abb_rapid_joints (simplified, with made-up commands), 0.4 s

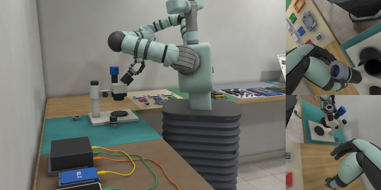R joints -4 141 -6 99 -159 -75 -67, 396 -359 303, 0 0 -100, 31 95 0, 49, tips 1 11 102, 18 73 106, 3 73 105. L joints 107 29 -66 117 122 -112 15, 355 -34 260, 66 35 -66, 32 67 67, 41, tips 12 -10 104, 18 -64 105, 3 -64 105. Torso joints 269. Base. Camera -15 1408 464, 21 -95 -23, -98 -21 -1
T_ROB_R: MoveAbsJ [-4.0,140.7,-5.7,98.7,-159.4,-75.1,-66.9], v10, fine, tool0;
T_ROB_R: g_MoveTo 48.9;
T_ROB_R: Set_thumb [0.5,11.4,102.4];
T_ROB_R: Set_index [17.9,73.0,105.5];
T_ROB_R: Set_middle [3.2,72.9,105.5];
T_ROB_L: MoveAbsJ [106.6,29.1,-66.1,116.7,121.9,-112.3,14.8], v10, fine, tool0;
T_ROB_L: g_MoveTo 41.2;
T_ROB_L: Set_thumb [12.1,-10.4,104.3];
T_ROB_L: Set_index [18.2,-64.2,105.5];
T_ROB_L: Set_middle [3.1,-64.2,105.2];
Set_torso [269.1];
Set_base [0.0,0.0,0.0];

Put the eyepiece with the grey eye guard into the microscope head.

T_ROB_R: MoveAbsJ [-3.8,140.6,-5.9,98.8,-159.4,-75.1,-66.9], v10, fine, tool0;
T_ROB_R: g_MoveTo 48.4;
T_ROB_R: Set_thumb [0.6,11.5,102.4];
T_ROB_R: Set_index [17.9,73.2,105.5];
T_ROB_R: Set_middle [3.1,73.1,105.5];
T_ROB_L: MoveAbsJ [109.5,28.3,-65.5,116.2,124.4,-111.9,16.2], v50, fine, tool0;
T_ROB_L: g_MoveTo 57.4;
T_ROB_L: Set_thumb [13.0,-0.8,104.3];
T_ROB_L: Set_index [18.3,-75.4,105.5];
T_ROB_L: Set_middle [3.0,-75.4,105.2];
